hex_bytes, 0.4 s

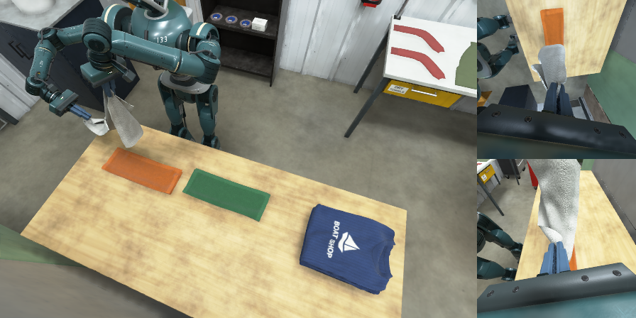R -677 798 640, 76 57 -31, -23 -21 -95, 3. L -431 561 548, -34 94 2, -60 -20 -78, 3. Base. Camera 1936, -2 88 47, 100 3 0

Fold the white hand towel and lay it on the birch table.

7C27E6A6580CA50A27E1270686E6DF80A92994AFFF800800800
